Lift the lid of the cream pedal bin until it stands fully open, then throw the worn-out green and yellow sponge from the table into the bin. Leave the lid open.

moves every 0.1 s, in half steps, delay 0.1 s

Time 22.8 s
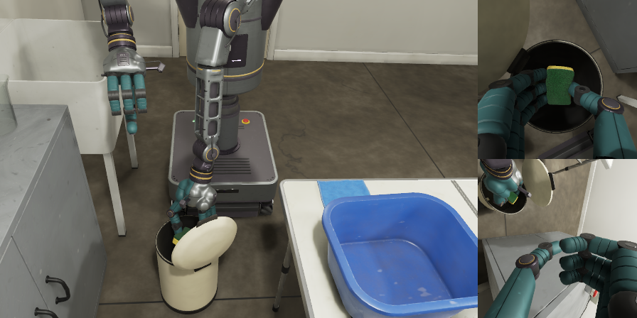C540 R429670489518571432518429431000t500500732i537518673m500518673r463518673e404498557 L470791483484592464409500541045t500538731i537465734m500464734r463466734e493606553

hold
Lt500497499i500501500m500502500r500501500
Lt500507500i500492500m500493500r500491500
Lt500518501i500482501m500483501r500481501
Lt500520500i500480500m500481500r500480500
Lt500517500i500484500m500485500r500485500
Lt500509500i500492500m500493500r500493500
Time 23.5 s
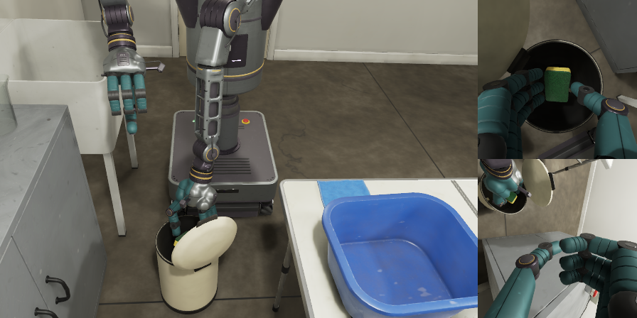C540 R429670489518571432518429431000t500500732i537518673m500518673r463518673e404498557 L470791483484592464409500541078t500554732i537447735m500447735r463447735e493606553

Lt500503500i500498500r500498500
hold
L500484504
L497462508
L491434514
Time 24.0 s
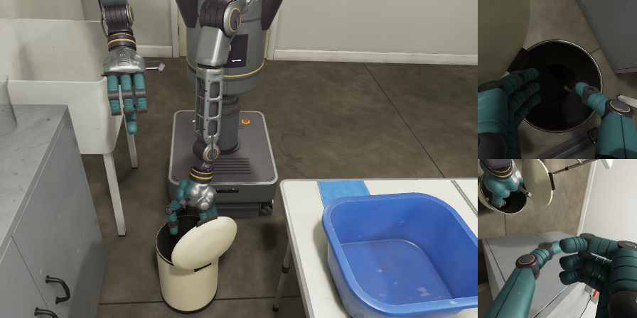C540 R429670488518571432518429431000t500500732i537518673m500518673r463518673e404498557 L470790483483592464409500541088t500560732i537443735m500443735r463443735e491603552

L484414521e459416498
L480404528e456404503
L479400534e458400507
L478404535e463406510
L476412537e468414513
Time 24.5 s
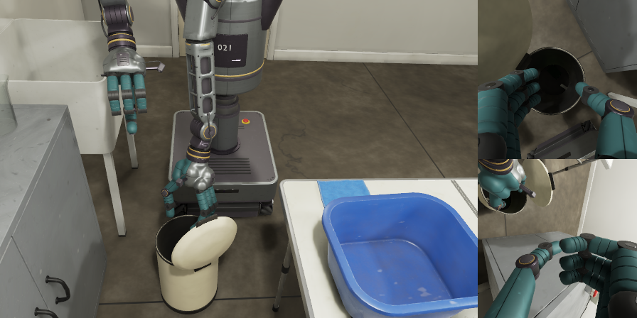C540 R429670488518571432518429431000t500500732i537518673m500518673r463518673e404498557 L466766489483591463409500541088t500560732i537443735m500443735r463443735e477577555

L479428534e479430510
L484446525e487448506
L490468515e495472504
L496486507e504488498
L499494502e510500492
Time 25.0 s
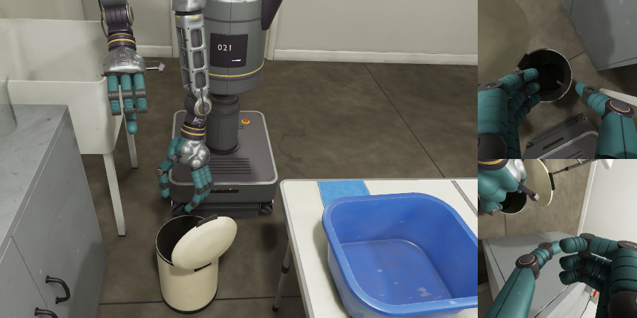C540 R429670489518571432518429431000t500500732i537518673m500518673r463518673e404498557 L462752496484592463409501541088t500560732i537443735m500443735r463443735e472565559

Le510504492
hold
hold
hold
hold
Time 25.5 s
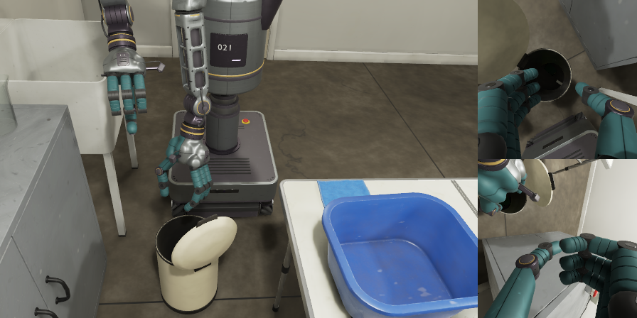C540 R429670489518571432518429431000t500500732i537518673m500518673r463518673e404497557 L462752496484592464409500541088t500560732i537443735m500443735r463443735e472565558

hold
hold
hold
hold
hold
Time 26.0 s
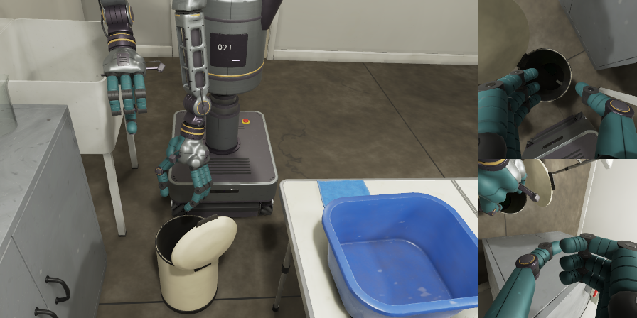C540 R429670489518571432518429431000t500500732i537518673m500518673r463518673e404497557 L462752496484592464409500541088t500560732i537443735m500443735r463443735e472565558

done
